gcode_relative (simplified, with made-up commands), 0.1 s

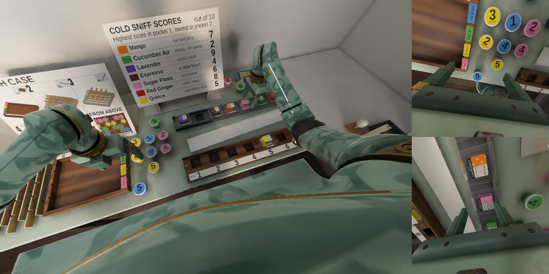R 503 -350 78, -1 0 -100, 100 1 -1, 60. L 342 201 142, 0 0 -100, 0 -100 0, 110. Base. Camera 128 -19 573, 44 -14 -89, -30 -95 0

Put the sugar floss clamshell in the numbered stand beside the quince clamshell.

T1 G91 G1 X3.0 Y0.1 Z-0.1
